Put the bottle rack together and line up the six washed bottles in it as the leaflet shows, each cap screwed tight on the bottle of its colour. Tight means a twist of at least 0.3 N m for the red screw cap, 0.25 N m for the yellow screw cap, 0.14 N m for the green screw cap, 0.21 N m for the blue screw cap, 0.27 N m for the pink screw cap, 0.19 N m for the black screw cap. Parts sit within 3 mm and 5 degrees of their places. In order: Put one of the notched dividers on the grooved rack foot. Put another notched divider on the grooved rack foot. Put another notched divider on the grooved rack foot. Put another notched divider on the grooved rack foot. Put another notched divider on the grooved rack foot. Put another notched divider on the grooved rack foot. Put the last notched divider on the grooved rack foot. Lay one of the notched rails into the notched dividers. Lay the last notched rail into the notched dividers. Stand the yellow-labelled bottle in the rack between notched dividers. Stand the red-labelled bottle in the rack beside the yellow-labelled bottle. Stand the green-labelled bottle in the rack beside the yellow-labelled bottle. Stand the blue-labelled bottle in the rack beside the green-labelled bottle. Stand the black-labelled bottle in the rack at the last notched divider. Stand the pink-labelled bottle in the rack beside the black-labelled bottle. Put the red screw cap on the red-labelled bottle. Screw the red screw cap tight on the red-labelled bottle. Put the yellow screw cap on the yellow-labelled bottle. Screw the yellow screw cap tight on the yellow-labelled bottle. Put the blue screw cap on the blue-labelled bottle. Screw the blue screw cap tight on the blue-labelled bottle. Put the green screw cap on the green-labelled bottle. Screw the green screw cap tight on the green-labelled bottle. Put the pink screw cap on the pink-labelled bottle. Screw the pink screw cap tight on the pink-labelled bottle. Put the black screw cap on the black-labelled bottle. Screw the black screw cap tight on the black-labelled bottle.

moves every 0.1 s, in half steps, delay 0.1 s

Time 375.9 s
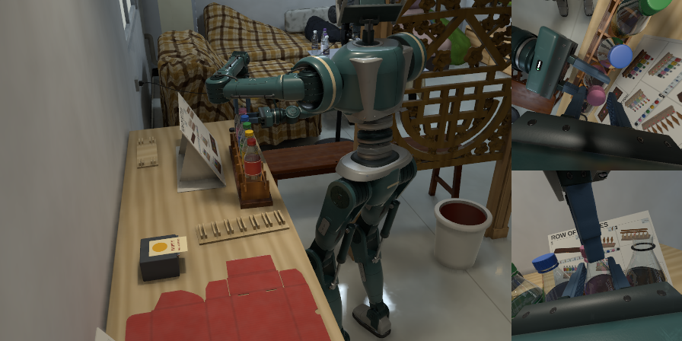C529 R476692708401500486486500599039e602679734 L478684709499600500417499444039e464634636

L500500500502390499500
L497500500500390500500
L498500501500392500500
L500500500500392500500
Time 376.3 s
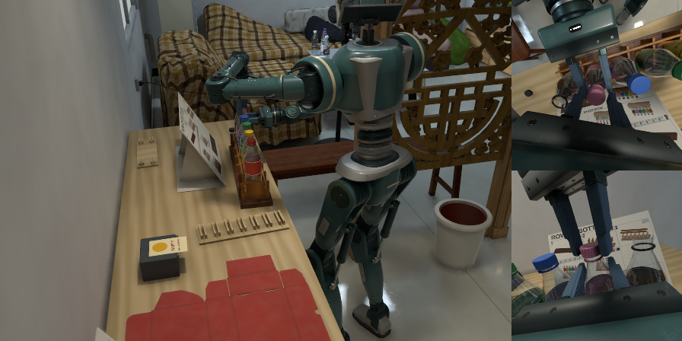C529 R476692708401500486486500599039e602679734 L478684709499600500482500402039e464635636

L500500500500392500500e500500500
L500500500500390500500
L500500500500390500500
L500502500500392500500
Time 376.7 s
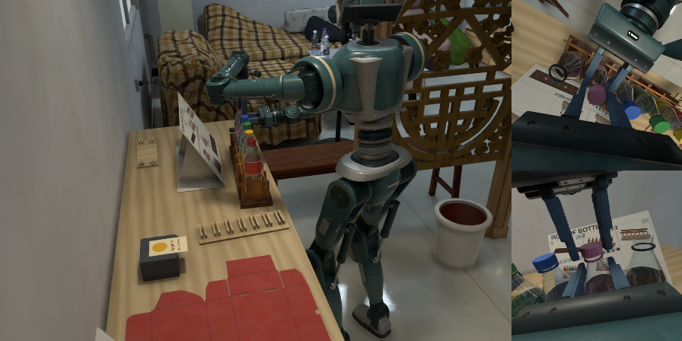C529 R476692708401500486486500599039e602679733 L478684709499600500558501418039e465635636

L500502500500392500500e500500500
L500500500500392500500
L500500500500390500500
L500500500500390500500
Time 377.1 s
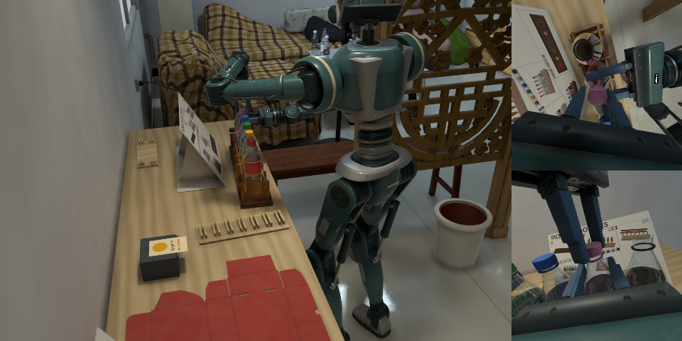C529 R476692708401500486486500599039e602679733 L478684709499600500600501493039e465636636

L498500501500392500500
L500500500500392500500e500502500
L500500500500392500500
L500500500501390502500
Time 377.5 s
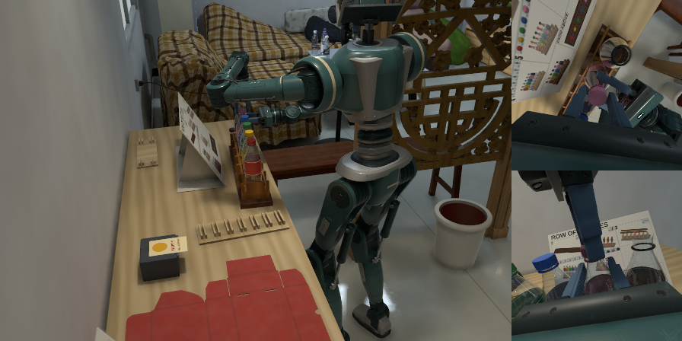C529 R476692708401500486486500599039e602679734 L478684709499600500575501566039e465637636

L500502500501390502500
L500500500502392499500
L500500500502392499500e500500500
L498500501500390500500
